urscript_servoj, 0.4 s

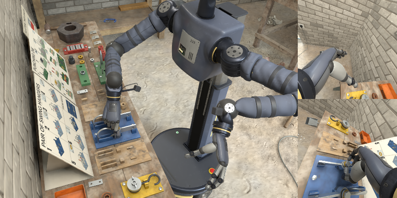R joints 54 20 -66 96 50 -66 11, 520 43 59, 0 -2 -100, 56 83 -2, 14, tips 17 26 106, 17 67 108, 7 44 66, -10 42 58, -22 41 52. L joints 70 105 -75 136 35 -69 156, 448 483 247, 78 -13 -61, -4 -99 15, 96, tips 15 12 123, 21 -106 124, 4 -106 125, -13 -107 122, -28 -104 102. Torso joints 738. Base. Camera 864 797 1025, -41 -60 -69, -84 54 3
servoj([0.9479, 0.3440, -1.1538, 1.6783, 0.8763, -1.1602, 0.1840]) # right
rq_move(218) # right
set_thumb([0.017, 0.026, 0.106]) # right
set_index([0.017, 0.067, 0.108]) # right
set_middle([0.007, 0.044, 0.066]) # right
set_ring([-0.010, 0.042, 0.058]) # right
set_little([-0.022, 0.041, 0.052]) # right
servoj([1.2208, 1.8328, -1.3176, 2.3761, 0.6150, -1.1964, 2.7237]) # left
rq_move(0) # left
set_thumb([0.015, 0.012, 0.123]) # left
set_index([0.021, -0.106, 0.124]) # left
set_middle([0.004, -0.106, 0.125]) # left
set_ring([-0.013, -0.107, 0.122]) # left
set_little([-0.028, -0.104, 0.102]) # left
set_torso([0.738])
set_base([0.000, 0.000, 0.0000])

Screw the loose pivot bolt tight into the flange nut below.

servoj([1.0754, 0.2565, -1.1754, 1.3185, 1.5266, -1.2578, -0.8911]) # right
set_thumb([0.017, 0.027, 0.106]) # right
set_middle([0.007, 0.044, 0.074]) # right
set_ring([-0.010, 0.041, 0.064]) # right
set_little([-0.022, 0.041, 0.056]) # right
set_base([0.000, 0.000, 0.0003])
